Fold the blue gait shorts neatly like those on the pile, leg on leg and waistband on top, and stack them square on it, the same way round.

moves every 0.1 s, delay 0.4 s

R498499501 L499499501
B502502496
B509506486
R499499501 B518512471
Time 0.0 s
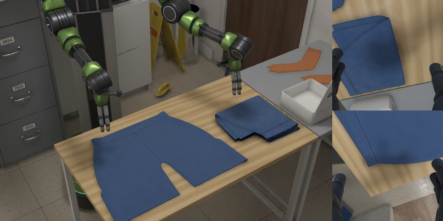C539 R436797610500600500520500402126t500425646i512574647m488574647e394714663 L576797671500600500480500598126t500575645i512426647m488426647e512722706

B526518457
B534523444
B540527435
L499500499 B545529428
B547530425
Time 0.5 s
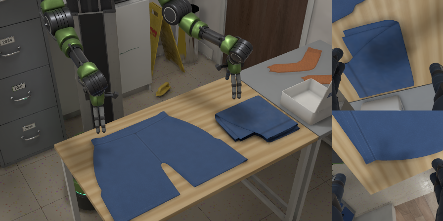C539 R431796606500600500515500401126t500425646i512574647m488574647e394714660 L575797659500600500485500599126t500575645i512426647m488426647e514722699

B547530424
B545529426
B541527431
B536523440
B529519452
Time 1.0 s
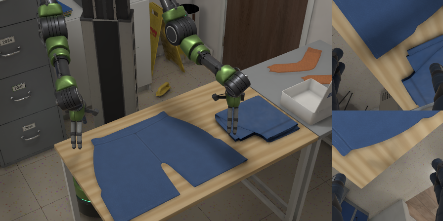C539 R414797583500600500490500401126t500425646i512574647m488574647e390714647 L565798599500600500510500600126t500575645i512426647m488426647e515722656

B522515465
B512509479
hold
hold
hold
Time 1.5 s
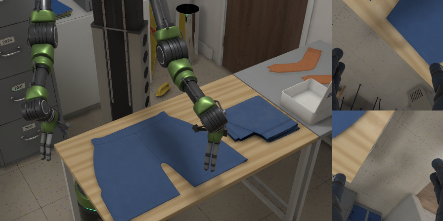C539 R392797569500600501469501405126t500425646i512574647m488574647e383715637 L544798552500600501531499595126t500575645i512426647m488426647e507723617

hold
hold
hold
hold
hold
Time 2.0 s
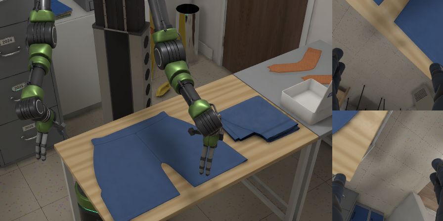C539 R390797570500600500466500406126t500425646i512574647m488574647e382715636 L541797549500600500534500594126t500575645i512426647m488426647e504723611

hold
hold
hold
hold
hold
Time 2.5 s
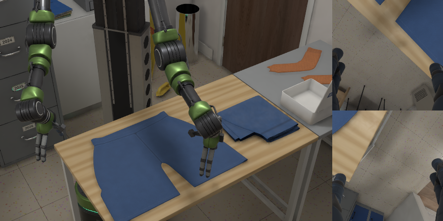C539 R390797568500600500466500406126t500425646i512574647m488574647e382714635 L541797547500600500534500594126t500575645i512426647m488426647e505722610

R499501501 L499501501
R499506502e500505498 L499506502e500505498
R499514503e500514498 L499514502e500514498
R500524503e500520497 L499523502e501522497
R500530502e500521494 L500529502e501524496
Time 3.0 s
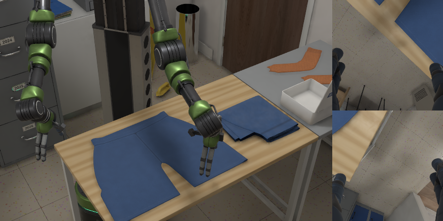C539 R390797569500600500466500406126t500425646i512574647m488574647e382714635 L541797548500600500534500594126t500575645i512426647m488426647e505722610

R500531501e500521494 L500530501e501524496
R499529501e500522495 L500529501e501524497
R499524502e500525498 L499524501e500525498
R499516502e500525501 L499517502e500524500
hold
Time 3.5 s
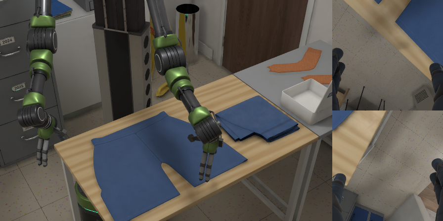C539 R390805569500600500466500406126t500425646i512574647m488574647e382720634 L541806548500600500534500594126t500575645i512426647m488426647e505728610

hold
hold
hold
hold
R507501502499501501500t500504500i500496500m500496500 L502500502499497500500t500496500i500504500m500504500
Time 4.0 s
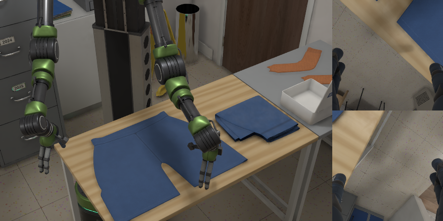C539 R390814569500600500466500406126t500425646i512574647m488574647e382731635 L541814548500600500534500594126t500575645i512426647m488426647e505739611

R514503502498501502500t500512500i500488500m500488500 L505501503497494499500t500488500i500512500m500512500
R521505503497501502500 L509503505496491499500t500488500i500512500m500512500
R523505503497502503500t500511499i500489499m500489499 L510504506496490499500t500489500i500511500m500511500
R525505504497502502500t500511499i500490499m500490499 L511504505496489499500t500489500i500511500m500511500
R526506504496502503500t500511500i500489500m500489500 L511504505495488499500t500489500i500511500m500511500
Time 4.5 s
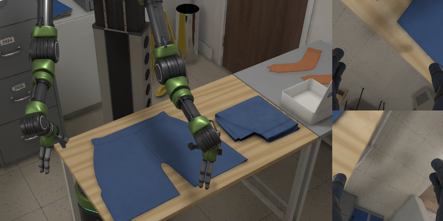C539 R391814569499600500466500406126t500427646i512571647m488571647e382731635 L541814548500600500532500595126t500573646i512428647m488428647e505739610

R527506505496502502500t500512500i500488500m500488500 L511504506495487499500t500489500i500511500m500511500
R529506506496503502500t500513500i500487500m500487500 L511504507495487499500t500489500i500511500m500511500
R530506507496503502500t500512500i500488500m500488500 L512504507495486499500t500489500i500511500m500511500
R531506509496503502500t500512500i500488500m500488500 L513504508495486499500t500489500i500511500m500511500
R532506510496503502500t500501500i500499500m500499500 L514504508495485499500t500489500i500512500m500512500
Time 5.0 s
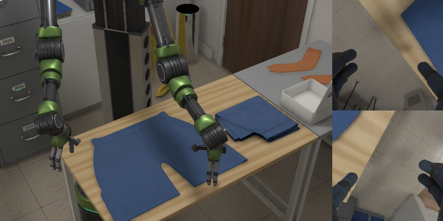C539 R401816569495600496464494407090t500446645i512553646m488553646e387733637 L546816549502600494517506598090t500554646i512447647m488447647e507740612

R532506511496504502500t500508499i500494499m500494499 L514504509496485499500t500497500i500502500m500502500
R533506511496504502500t500503500i500497500m500497500 L514504509496484499500t500488498i500509499m500509499
R534506513496504501500t500505500i500495500m500495500 L514504510496484499500t500498499i500502499m500502499
R535506514496504501500t500503500i500498500m500498500 L514504511495483499500t500489498i500510499m500510499
R535506516496504501500t500513498i500491499m500491499 L514504511495482500500t500501500i500501500m500501500
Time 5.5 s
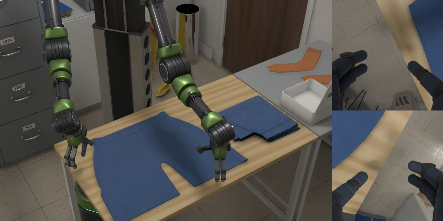C539 R414819572491599490460488409063t500460645i512539647m488539647e393736642 L552818552505599488497513599058t500538646i512463647m488463647e509741616

R535506518496504501500t500501500i500498500m500498500 L515504512496482500500t500501501
R535506519497505500500t500506499i500495500m500495500 L515504512496482500500
R535505520497505500500t500495501i500502501m500502501 L515504513496482500500
R535505522497505500500 L514503514496481499500
R535505523497505499500 L514503514497480500500
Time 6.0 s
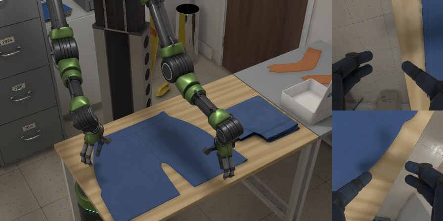C539 R428822577488598486455482412045t500470645i512532646m488532646e398739647 L558821555510598483474519595045t500531645i512469646m488469646e512742619

R535504524497505499500 L514503515497480500500
R534505527497505499500 L514504516497480500500
R535504528497505499500 L513504517497480500500
R534504530498505498500 L513503517498480501500
R533504531498506498500 L513502517498480501500
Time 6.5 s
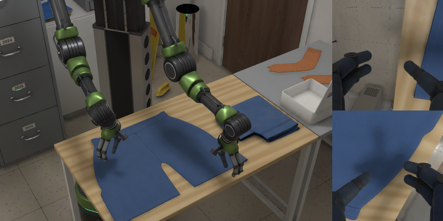C539 R443825585487598482449478417049t500467645i512533647m488533647e403742654 L564823560515597482449523583049t500534646i512468646m488468646e514744623

R532504531499506498500 L512503517498480501500
R531504533499506498500 L511503518498479501500
R531503534499505497500 L510503518498479502500
R530503535499505497500 L510503519498479502500
R528503536500505497500 L509503519499480502500
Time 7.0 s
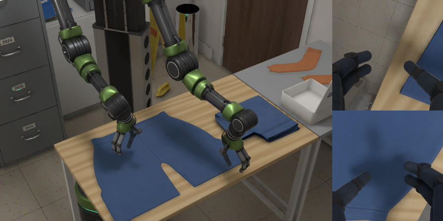C539 R458827596487597480442476422050t500466645i512533647m488533647e407746662 L570824566519597483428525564049t500534646i512468646m488468646e516745627

R527502537500506497500 L509502519499480502500
R526502538501506497500 L508502519499480503500
R525502539501506497500 L508502519499480503500
R524502539502506497500 L507502519499480503500
R522502540502505497500 L506502519499480503500
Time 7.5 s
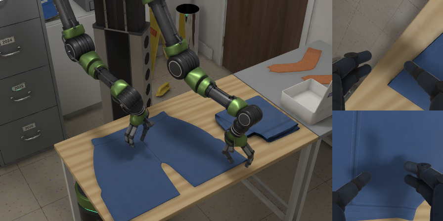C539 R470828610488597480436477427050t500466645i512533647m488533647e409748669 L575826574521597487411524540049t500534646i512468646m488468646e518746632

R521501540502505497500 L504502518499481504500
R519501540502505497500 L504502518500481504500
R518501539502505496500 L504501517500481504500
R517501539503505496500 L503501517500482504500
R516500539503505496500 L502500517500482504500
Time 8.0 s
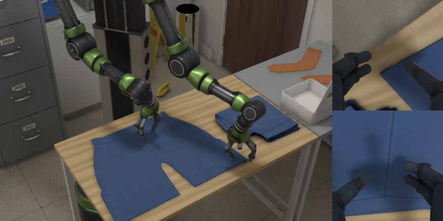C539 R481829625490598483429481432050t500466645i512533647m488533647e409751676 L578828581519598492403520512049t500534646i512468646m488468646e519747636

R514500539504505497500 L502500517500483504500
R513500539504505497500 L501500516500483504500
R512499538504504497500 L501501515499484505500
R510500537504504497500 L500500514499484505500
R510499536504504497500 L500500514500485505500
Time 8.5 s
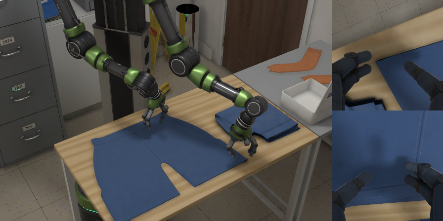C539 R489830642494599487423487437050t500466645i512533647m488533647e408753683 L580828588515599497402514486049t500534646i512468646m488468646e520748640

R509499535504504498500 L499500513500485505500
R507499534504504498500 L499500513500486505500
R506498532504503498500 L499499512500487504500
R506498531504503498500 L499499511500488504500
R505498529504503498500 L499499510500488504500
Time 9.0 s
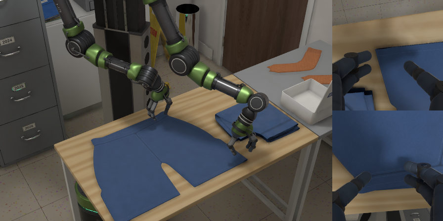C539 R494830657497600493419493441050t500466645i512533647m488533647e406754688 L580829594509600499407508464049t500534646i512468646m488468646e519749643

R504499527503503498500 L499499509500489504500
R502499519
L499499504
L499499502500499501500
L499499501
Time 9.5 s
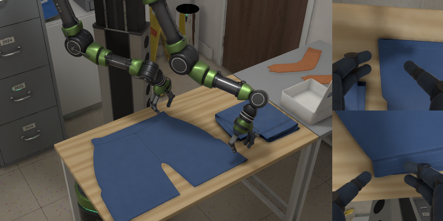C539 R497829670499600498416498445050t500466645i512533647m488533647e404755692 L580829598502600500415502447049t500534646i512468646m488468646e519750646

hold
hold
hold
hold
R499499501 L499498501
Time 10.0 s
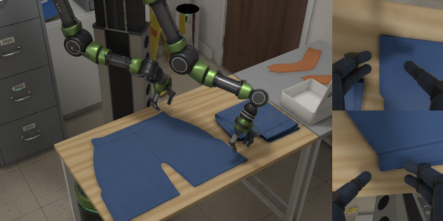C539 R497829673500600499416500446050t500466645i512533647m488533647e403756693 L580829599500600500418500443049t500534646i512468646m488468646e519750647

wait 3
R499501501 L499500501
R499503501 L499502501
R499506500 L499506501
R499509500 L499509500
R500512499 L499512500
R500514499 L499514499
R500516499 L500516499
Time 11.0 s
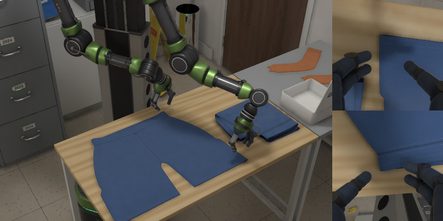C539 R497829673500600500416500446050t500466645i512533647m488533647e403756693 L579829600500600500418500443049t500534646i512468646m488468646e519750647

R500517499 L500517499
R500517499 L500517499
R500517499 L500516499
R500515499 L499514500
R500513499 L500512500
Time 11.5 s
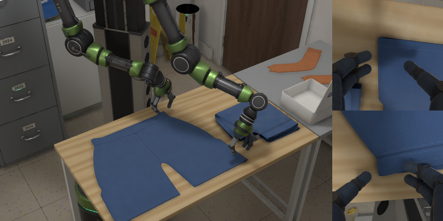C539 R497835673500600500416500446050t500466645i512533647m488533647e404755693 L579834599500600501418500443049t500534646i512468646m488468646e521749646

R500509499 L499509500
R500507500 L499506500
hold
hold
L500501501t500501500
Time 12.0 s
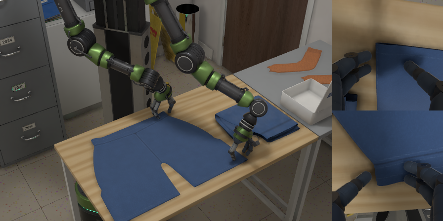C539 R498841672500600500416500446050t500466645i512533647m488533647e407754691 L580841598500600501418500443049t500534646i512468646m488468646e525747643

hold
hold
hold
R498502500t500505500i500495500m500495500 L498501500t500495500i500504500m500504500
R497502499 L497501499
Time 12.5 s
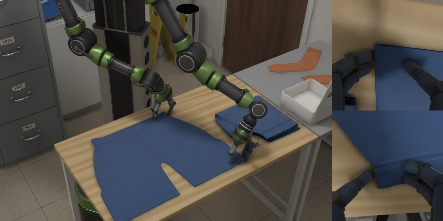C539 R498843672500600499416499446050t500466645i512533647m488533647e408754691 L580843598500600500418500443049t500533646i512468646m488468646e527746643

R496502499t500505500 L496501498i500505500m500505500
R496502499t500505500i500495500m500495500 L496501498t500495500i500504500m500504500
R496502499t500505500i500495500m500495500 L497501499t500495500i500504500m500504500
R496502499t500505500 L497501499t500496500i500504500m500504500
R495502498t500505500i500495500m500496500 L497501499t500496500i500504500m500504500
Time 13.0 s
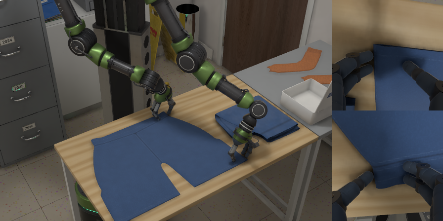C539 R497843672499600499416499446044t500470645i512531646m488531646e408754691 L579843598499600500418500443044t500531645i512471646m488471646e527746643

Rt500505500m500496500 L496501499t500496500i500504500m500504500
R495502499t500505500i500496500m500496500 L496501499t500496500i500504500m500504500
R496502499t500505500i500496501m500496501 L496501499t500496500i500504500m500504500
R495502499t500505500i500496501 L496501499t500496500i500504500m500504500
R495502499t500505500i500496501m500496501 L496501499i500504500m500504500
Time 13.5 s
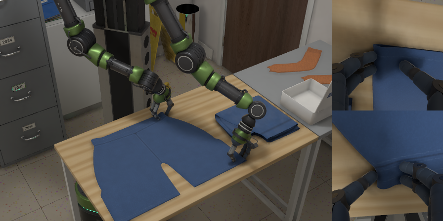C539 R496843671500600499416499446032t500476646i512525646m488525646e407754691 L578843597499600500418499443033t500526645i512476646m488476646e526746643

R495502499t500506500i500495500m500496500 L496501499t500496500i500504500m500504500
R495502499t500506500i500495500m500496500 L496501499i500504500m500504500
R496502499t500506499i500495500m500496500 L496501499t500497501i500504500m500504500
R496502499t500506499m500496500 L496501499t500497501i500504500m500504500
Rt500506499i500496500m500496500 Lt500497501i500504500m500505500
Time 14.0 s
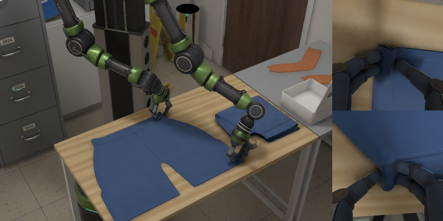C539 R495843670500600499416500446020t500483646i512520647m488520646e406755691 L577843596499600500418500443022t500521645i512481646m488481646e524747643

Rt500505500i500496501m500496501 L498501500t500496500i500504500m500505500
Rt500505500i500496501 Lt500496500i500504500m500505500
Rt500505500i500495500m500496500 Lt500496500i500505500m500505500
R498503501t500507500i500494500m500495500 Lt500496501i500505500m500505500
Rt500502499i500498499m500494500 Lt500501500i500505500m500506499
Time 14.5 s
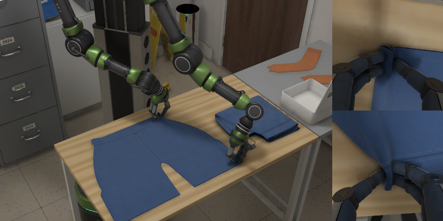C539 R494843669500600499416500446008t500490645i512514646m488514646e405755691 L576843596500600500418500443011t500515645i512487646m488487647e523747643

Li500505500m500507499
Rt500514494i500490497m500492497 Li500506500m500507499
R499503502501500500500t500523488i500483493m500485493 Li500506499m500506499
R499503502t500530483i500478490m500480490 Li500506499m500506499
Rt500528483 Lt500496499i500504498m500505498
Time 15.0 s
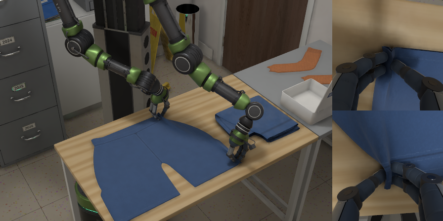C539 R494842669500600499416500446005t500491647i512513647m488512648e405755691 L576843595500600500418500443005t500513646i512492647m488491647e523747643

Lt500486494i500511494m500511494
Lt500477489i500517490m500518490
Lt500476488i500518490m500519490
Lt500478489
Lm500517491
L499501501
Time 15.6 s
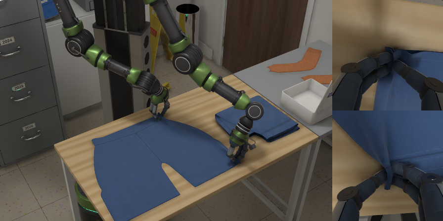C539 R494842669500600500416500446001t500494646i512512647m488512647e405755691 L576843596500600500418500443000t500514645i512497646m488496646e523748643

R498500501501500499500 L499497501499500499500
R497497501501500498500 L498492500499500498500
R497494501501500497500 L497487500499499497500
R496491501501500497500 L495482499499499497500
R496488500501500497500 L494479498499499497500
R495487499502500497500 L492476497499500497500
R494486498502500497500 L491475496499500497500
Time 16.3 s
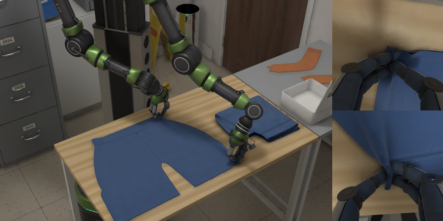C539 R494842669501600500416501446001t500494646i512512647m488512647e404755691 L576842595501600500418500443000t500511644i512498646m488498646e522748644

R494485498502500497500 L490473495499500496500
R493484497501500497500 L488472494
R492484497501500497500 L487470493499499497500
R491484496501500497500 L486469492499499497500
R491483495501500497500 L484469492499500497500
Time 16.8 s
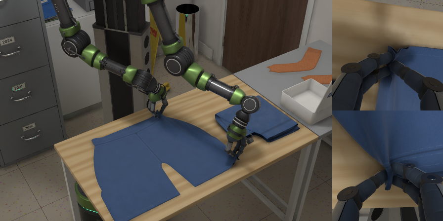C539 R492838668505600502416505446001t500494646i512512647m488512647e400756692 L573834594505600498418503443000t500511644i512498646m488498646e513752647

R490483495501500497500 L483468491499500497500
R490482495501500497500 L482468490499500497500
R489482494502500497500 L481467489499500497500
R488482494502500497500 L479468489499500497500
R488482493502500497500 L478468488499500497500
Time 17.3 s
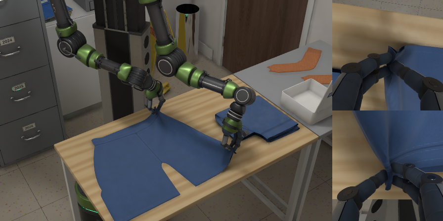C539 R489831666509599504416510447001t500494646i512512647m488512647e395757694 L568822591510599497419506442000t500511644i512498646m488498646e505755650

R487483493501500497500 L477469487499500497500
R486483493501500497500 L477469486499499497500
R486484493501500497500 L476471486499499497500
R489488495 L481478490
L489487494
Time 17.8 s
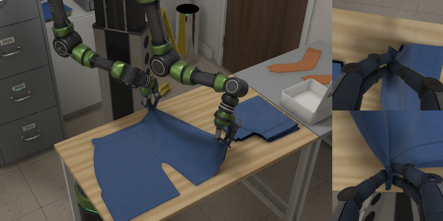C539 R485824664514599506417515447001t500494646i512512647m488512647e390758696 L561809586514599496419509442000t500511644i512498646m488498646e499757652

hold
hold
R500499501
hold
hold
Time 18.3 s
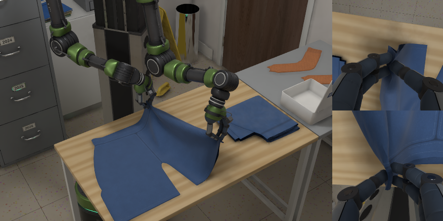C539 R480818661517598508417519447001t500494646i512512647m488512647e386759697 L552798581518598496420512441000t500511644i512498646m488498646e496758653

hold
hold
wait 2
R494494497501501499500 L489489495500500499500
R488489494501501498500 L479480489499500497500
R483486491502500497500 L470474483
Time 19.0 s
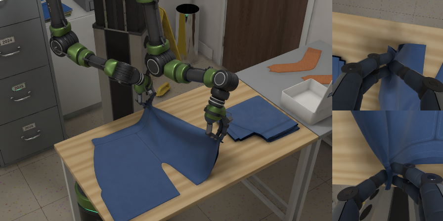C539 R480818661517598508417519447001t500494646i512512647m488512647e386759697 L552798581518598495420512441000t500511644i512498646m488498646e496758653

R481486490502500496500 L467473482499500496500
R480487490502500496500 L466475480499500497500
R481487489501500496500 L466477480499500496500
R480489489501500497500 L466480479498500497500
R480490489501500497500 L465483479498500497500
R480492489501500497500 L464486479498500497500
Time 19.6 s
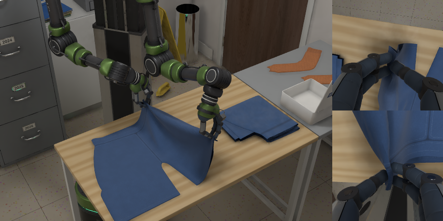C539 R476814658520598509417522448001t500494646i512512647m488512647e384759698 L545792576521598495420514441000t500511644i512498646m488498646e493758653

R480493488502500497500 L463488478499500497500
R479495488502500497500 L463491478499500497500
R479497488502501497500 L463494478499500497500
R479499489501501497500 L463497478499500497500
R479500489501500497500 L463500479498500496500
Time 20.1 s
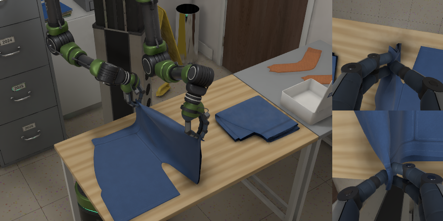C539 R468810653525596511419527449001t500494646i512512647m488512647e381759701 L531784567526596493421517441000t500511644i512498646m488498646e491758652

R479502489501500497500 L463502479
R479503488502500497500 L464505479498501497500
R479504489502500497500 L464507478498501497500
R480505488502500496500 L464510478499501496500
R480507489 L465512479499500496500
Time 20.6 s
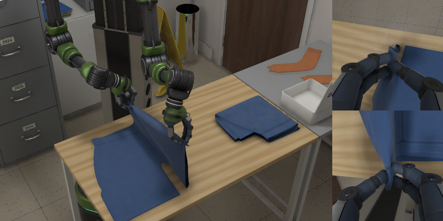C539 R460809648530595513420532450001t500494646i512512647m488512647e380759702 L515782557531595492422520440000t500511644i512498646m488498646e489757649

R481508489501501497500 L465515480499500497500
R481510490501501497500 L466517480498500497500
R481510490501500497500 L467519481498500497500
R482512490502500497500 L468521481498501497500
R482512490502500497500 L469523482498501497500
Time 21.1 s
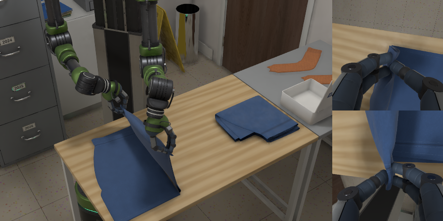C539 R452810642534593516422538451001t500494646i512512647m488512647e380759702 L501785548536593491423524441000t500511644i512498646m488498646e486757645

R483514491502500497500 L470525482498501497500
R484514491501500496500 L471526483498500497500
R484515492501500496500 L473527484498500497500
R485516492501501497500 L474528485498500497500
R486517493502501497500 L475530486499501496500
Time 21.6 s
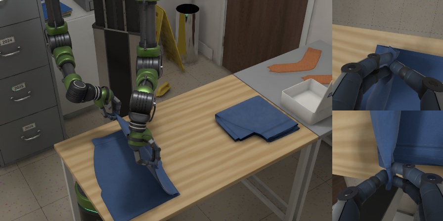C539 R444815638539591518423542452001t500494646i512512647m488512647e380759700 L487794539540591489424526441000t500511644i512498646m488498646e483756640

R487517493502500497500 L477531487499501496500
R488517494502500497500 L478532487499501497500
R488518494501500497500 L480533488498501497500
R489518495501500497500 L482533490498501497500
R491517496501500497500 L484531492498501497500
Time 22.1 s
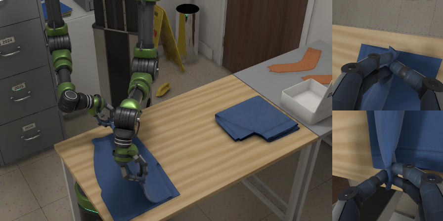C539 R438822634543588519425547454001t500494646i512512647m488512647e381759696 L476806532544589488425529440000t500511644i512498646m488498646e479754635

R494512498 L489522495
L494511497
hold
hold
hold
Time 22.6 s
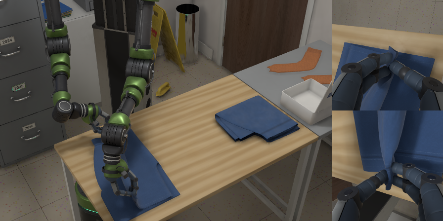C539 R433829631548585521427552455001t500494646i512512647m488512647e382758690 L468820527549586486426532441000t500511644i512498646m488498646e475751628

hold
hold
hold
hold
hold
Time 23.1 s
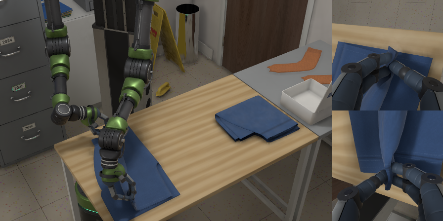C539 R433831630548585522428553455001t500494646i512512647m488512647e382758689 L466823526549586485426532441000t500511644i512498646m488498646e474750627

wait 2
R501497502 L504493503
R503495503500500501500 L508488506500499501500
R505493505 L513483508
R507492507499500502500 L516480510500499502500
R508491507499500502500 L518477511500500502500
R509490507499500502500 L519476513501500502500
R509489507499500502500 L520474514501500502500
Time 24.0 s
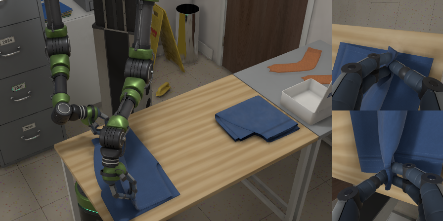C539 R433830630548585521427552455001t500494646i512512647m488512647e382758689 L468821527549586485426532441000t500511644i512498646m488498646e474751628

R510488508498499502500 L521474515501499502500
R511488508498499503500 L523472515501499503500
R512488509498499503500 L524472517501499503500
R512488510499500503500 L526471517501500503500
R513487510499500503500 L526471518501500503500
